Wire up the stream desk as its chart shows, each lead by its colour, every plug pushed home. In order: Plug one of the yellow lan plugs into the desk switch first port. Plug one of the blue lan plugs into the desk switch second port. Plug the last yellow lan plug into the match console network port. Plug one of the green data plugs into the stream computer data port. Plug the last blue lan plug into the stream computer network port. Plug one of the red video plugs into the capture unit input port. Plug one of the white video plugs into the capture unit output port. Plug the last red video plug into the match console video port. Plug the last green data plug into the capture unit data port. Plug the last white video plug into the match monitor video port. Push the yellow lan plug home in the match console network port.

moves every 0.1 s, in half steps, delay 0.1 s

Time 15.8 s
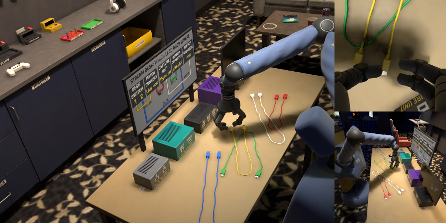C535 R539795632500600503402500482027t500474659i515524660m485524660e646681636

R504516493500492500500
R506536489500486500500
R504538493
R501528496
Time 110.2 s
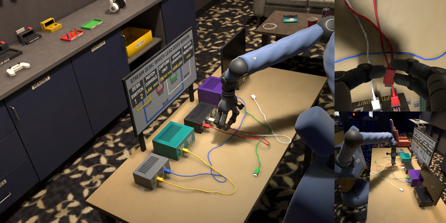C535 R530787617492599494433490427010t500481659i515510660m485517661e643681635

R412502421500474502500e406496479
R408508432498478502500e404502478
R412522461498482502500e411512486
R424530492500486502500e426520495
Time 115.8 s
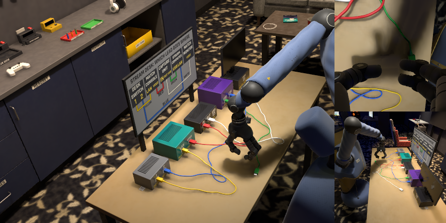C535 R547788567507599492577490437030t500473658i515525660m485526660e641665617

R549526461498470500500
R532522472498484500500
R516512483
hold
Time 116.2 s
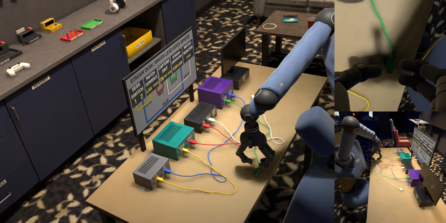C535 R558794558508599493590489458030t500473658i515525660m485526660e643665617

R500498498
hold
hold
hold
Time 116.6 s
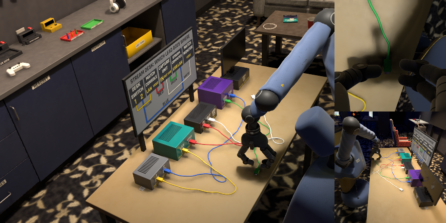C535 R559794558509599492590489458030t500473658i515525660m485526660e643665618

R500500498
hold
hold
hold
R502518502500492500500t500501500i500499500
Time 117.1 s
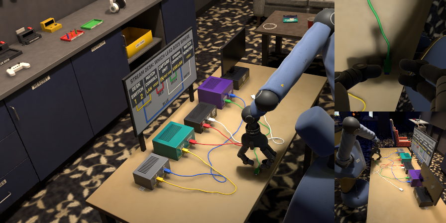C535 R559794558509599492590489458030t500473658i515525660m485526660e643666618

R501536506502484500500t500503499i500497499m500498499
R499538506502488500500t500501500i500499500m500499500
R500530500t500502499i500498499m500498499e482508507
R502516498t500500501i500500501m500499501
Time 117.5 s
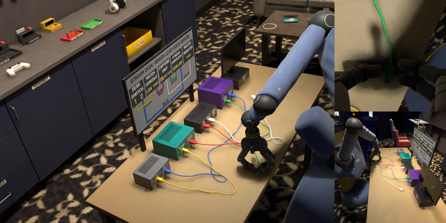C535 R559802559509599493593489465027t500475658i515524660m485525659e637668620

R500502498
R500498498500500500500t500499501
R498500498
Rt500503501i500495500m500496500
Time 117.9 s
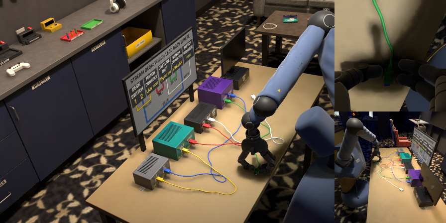C535 R559803559509599493593489465026t500475658i515524661m485524660e637668620

Rt500504501m500495500
Ri500494500m500495500
Rt500503500i500494499m500495500
Rt500503500i500494500m500495500
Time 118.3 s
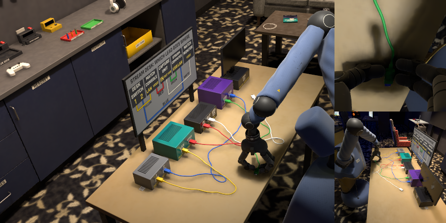C535 R559803559509599493593489465017t500479659i515518661m485519660e637668620

Rt500503500i500495500m500495500
Rt500498500i500495500m500500499
Ri500495500
Ri500495500
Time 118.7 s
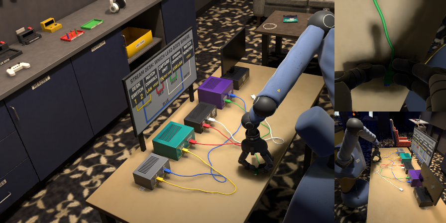C535 R559803559509599493593489465012t500480658i515511661m485517660e637668620

Ri500498499
Rt500506498i500496497m500495498
Rt500512494i500492494m500491496
R500494500t500516492i500489493m500488494
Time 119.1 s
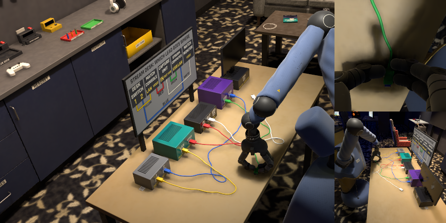C535 R559803559509599493593489465009t500481658i515509659m485516659e637668620

R498474508500502500500i500489494m500488495
R498450520500508500500t500515492i500488494
R499432547500520500500t500515491m500487494e568490498
R499426573502534498500t500516491i500487493e580494500
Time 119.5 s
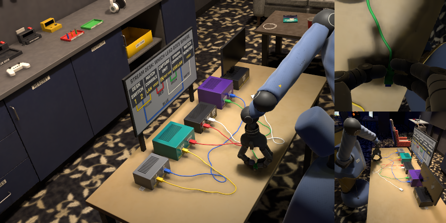C535 R559794565508599492590489458008t500482658i515509660m485516659e647666619

R501436594502548498500e578506510
R502456609502556498500e570514518
R500472616502560498500e554520523
R496484618502564498500e540522525
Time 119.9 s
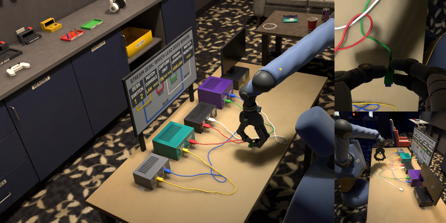C535 R559783589505599489566488426008t500482659i515509660m485516659e663669623

R489492614502566498500e525524526
R481496610505566497500e511524525
R474504607505566497500e497524526
R468508608504566499500e490526531
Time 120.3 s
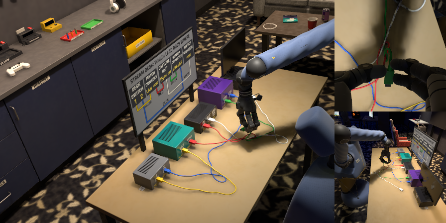C535 R557782611501599487528487405008t500482659i515509660m485516659e667674628

R461512608504566499500e481528533
R457518610504564499500e469530532
R450524606504558499500e459532532
R444528601504554499500e450534533
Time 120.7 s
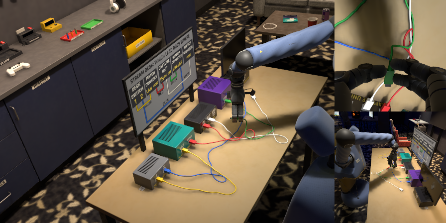C535 R548785635496599488480488403008t500482659i515509660m485516659e663680634

R442532584504542501500e447532530
R445534566504530501500e446530526
R454532544504518501500e453524519
R465524523
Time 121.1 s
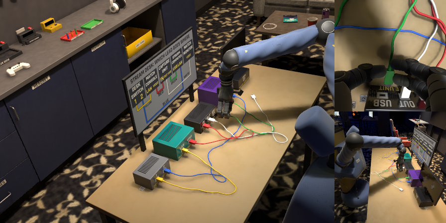C535 R535793654494599490452488413008t500482659i515509660m485516659e649687641

R480512510
hold
hold
hold
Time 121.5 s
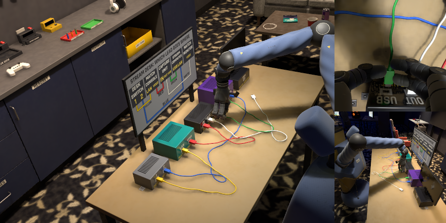C535 R533795656493599491452489413008t500482659i515509660m485516659e647688642

hold
hold
R496498499500504498500
R492498500499508496500
R489498502499508496500
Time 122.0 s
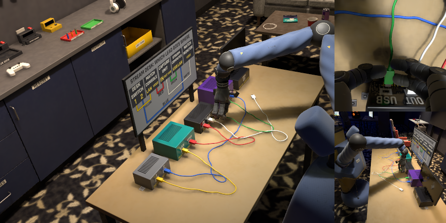C535 R532795656494599491450489414008t500482659i515509660m485516659e645688642

R489496504501506496500
R491496504
R491496502
R493496503
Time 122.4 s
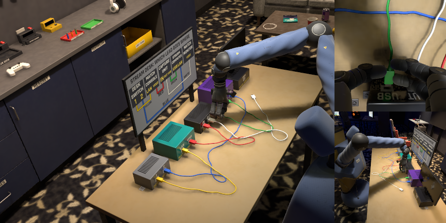C535 R530795657496600491447490416008t500482659i515509660m485516659e641688641

R493498503
R491498504
R489498504
R487498503
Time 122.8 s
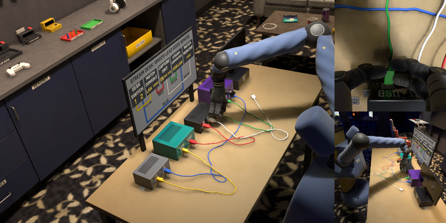C535 R529795658496600491447490416008t500482659i515509660m485516659e640688641

R487498505
R484498507500500500500
R487498505
hold
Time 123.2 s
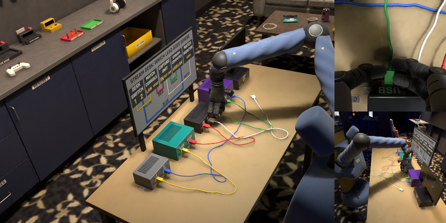C535 R528795659496600491446490416008t500482659i515509660m485516659e638689641

R498498498
hold
hold
hold
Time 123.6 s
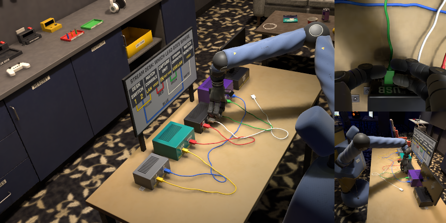C535 R528795659496600491446490416008t500482659i515509660m485515659e639689642

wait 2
R498498498m500487494
R501496496t500512494i500493495m500491496
Rt500501497i500505498m500501499
Rt500493501i500511499m500509500
Rt500490501i500513500m500510500
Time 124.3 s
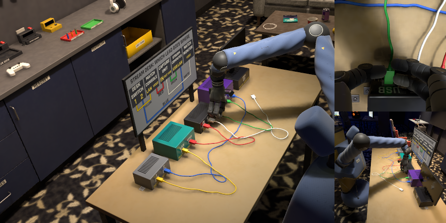C535 R528795659496600491447490416013t500480658i515513659m485518659e639688641

R503492496t500490502i500513501m500509501
R517474497t500496500m500504501
R535456501500504500500t500500499m500501500
R559456522502514500500i500501500
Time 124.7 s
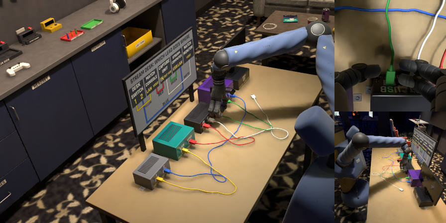C535 R531792659496600491446490416032t500472659i515525660m485526660e641687641

R580472549502524500500e573500505
R588486567502534500500e578510510
R589494573502542498500e576518516
R589496575504546499500e572520515
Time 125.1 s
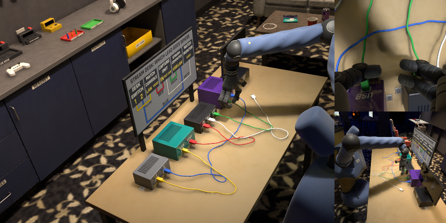C535 R549787671493600493430491429031t500473659i515526660m485526660e657687641

R586498577504548499500e569522512
R589504575505548497500e563526511
R587510575505546497500e557526510
R576520567505538497500e549528512
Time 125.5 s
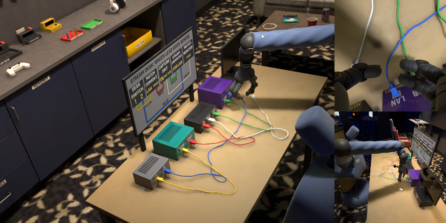C535 R571788690492600499407492463031t500473659i515526660m485526660e677693644

R564528554505528497500e538528514
R549528541505518497500e526526513
R531522527502510498500e516520510
R516512511
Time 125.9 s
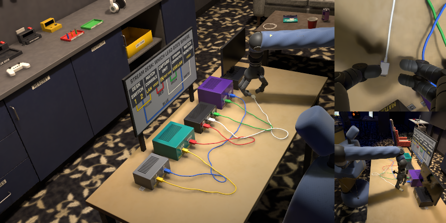C535 R582795700493600501403493478031t500473659i515526660m485526660e684698646

hold
hold
hold
hold
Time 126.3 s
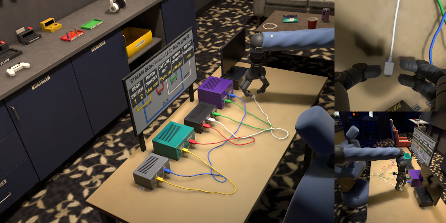C535 R583795701493600502403494478031t500473659i515526660m485526660e685698646

R500496498500502500500
R500506498
R499526496502500500500
R499536496
R499532496
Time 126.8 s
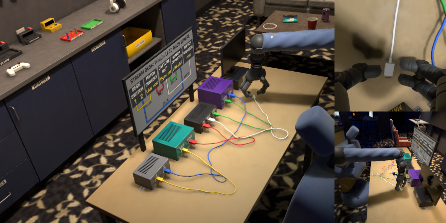C535 R583799701493600502403494478031t500473659i515526660m485526660e685701648

R499520496500500500500
hold
hold
R500500498t500504500i500496500m500496500
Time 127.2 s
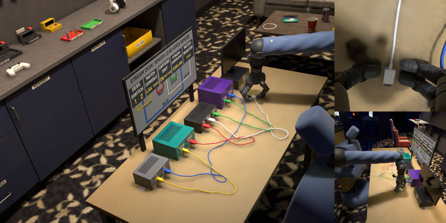C535 R583803700493600502403494478031t500473658i515526660m485526660e685702649

Rm500495500
R498498498t500504500i500495500m500495500
Rt500503501i500495500m500495500
Ri500496500m500495500
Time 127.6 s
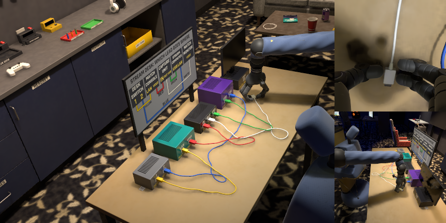C535 R583803700493600502403494478021t500477658i515520660m485520660e685702649

Rt500502500i500495500m500495500
Rt500503500i500496500m500495500
Rt500498500i500496500m500501500
Ri500495500
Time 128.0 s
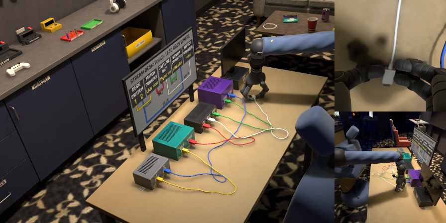C535 R583803700493600502403494478015t500478658i515515660m485517661e685702649

hold
R500498498i500495501
Ri500495500
Rt500504500i500498499m500497499
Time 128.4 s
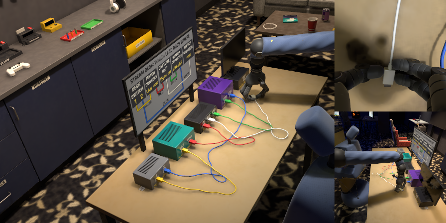C535 R583803700493600502403494478015t500477658i515510660m485519660e685702649

Rt500511496i500495496m500492496
Rt500516493i500491494m500487494
Rt500516492i500489493m500486493
R500494498m500486494
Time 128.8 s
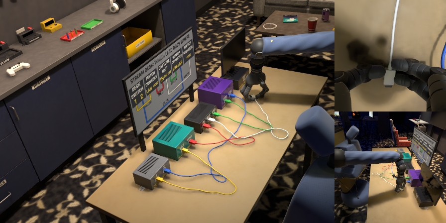C535 R583803700493600502403494478011t500480658i515510659m485518660e685702649

R503474505500496500500i500488494e495488493
R508450512500492500500t500515492
R513434525500478500500
R522434541500460500500
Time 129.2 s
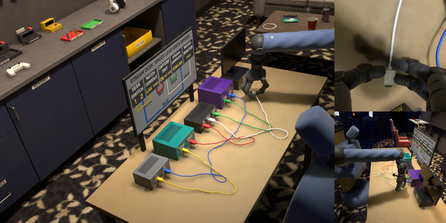C535 R585795704493600501405494470011t500481658i515510660m485518660e685698646

R531448559500446498500e474474488
R536468573500438498500e460478494
R532490580500438498500
R524504583500440498500e443514521
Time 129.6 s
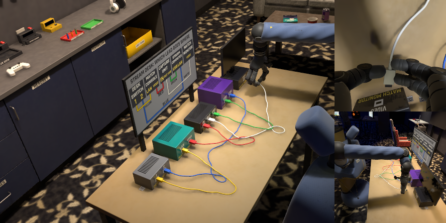C535 R592788719493600498427493432011t500481658i515510660m485518660e678693644

R501520574500450498500e432530531
R479530561500462498500e426536534
R467528542502478498500e437530526
R468522524
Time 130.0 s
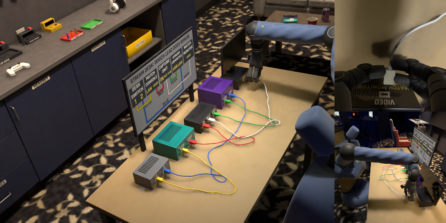C535 R589793734495600495450493414011t500481658i515510660m485518660e663699650

R482512509502498500500
hold
hold
R498496498502500500500
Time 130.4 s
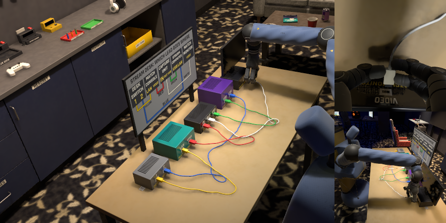C535 R587795735495600495451493413011t500481658i515510660m485518660e661700651

hold
R496498499502502498500
R493498503501506496500
R491496504501508496500
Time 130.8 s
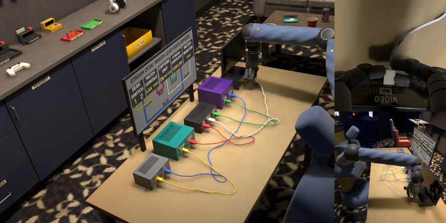C535 R586795736496600496449495414011t500481658i515510660m485518660e659700651

R491498504501506496500
R493498503501504496500
R491498502
R491496502
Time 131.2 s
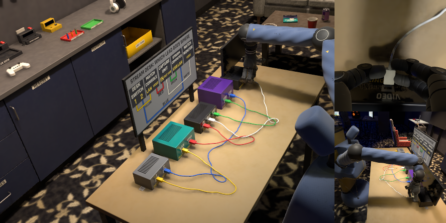C535 R585796737498600497446496416011t500481658i515510660m485518660e654701652

R491496504
R491496504
R489496504
R487496503
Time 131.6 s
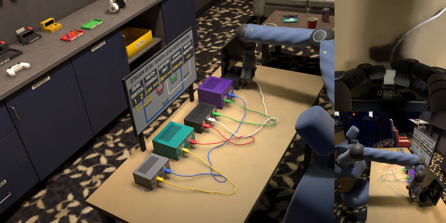C535 R584796738498600497446496416011t500481658i515510660m485518660e652701652

R487496505
R484496507
R487496505
R487496503
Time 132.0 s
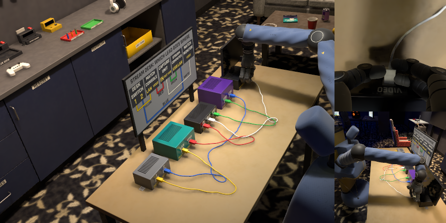C535 R582796739498600497446496416011t500481658i515510660m485518661e650702652

Rt500516491i500487493m500485492
R498498498
R498496498
hold
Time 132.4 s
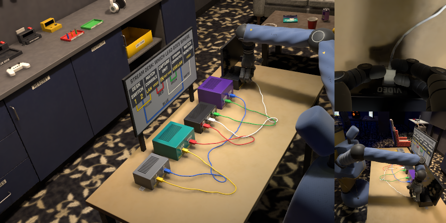C535 R582796739498600497446496416011t500481658i515510660m485518661e651702652

hold
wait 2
R497496495
R499496496t500513493i500491495m500488494
R501496496t500504497i500503498m500497497
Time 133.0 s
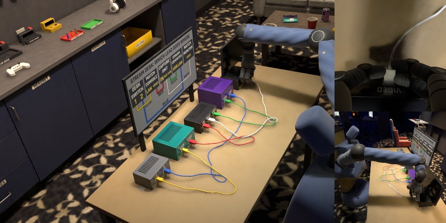C535 R582796739498600497446496416011t500481658i515510660m485518661e651702652

Rt500495500i500511500m500506499
Rt500492500i500512500m500508499
R501490494t500492501i500513501m500508500
R513472488m500504500
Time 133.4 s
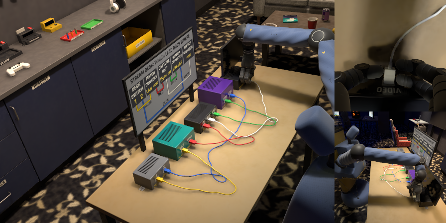C535 R582795739498600497446496416027t500474659i515522660m485525660e651701652

R526450481t500499500i500504500m500501500
R541430470i500501500
R553422460
R558428457500500500500
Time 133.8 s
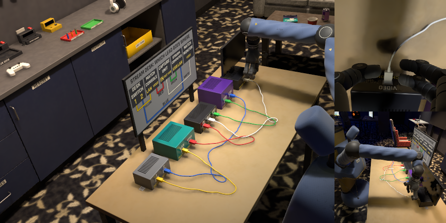C535 R589784734498600497446497416031t500472658i515526660m485526660e657696649

R539458471500500500500
hold
R498500498
hold
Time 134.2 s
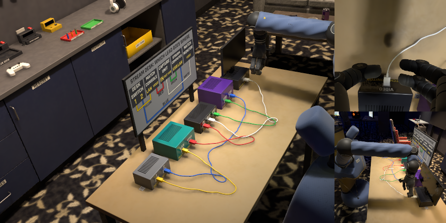C535 R596777729498600498446497416031t500473658i515526660m485526660e667691644

hold
hold
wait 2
R501496496
hold
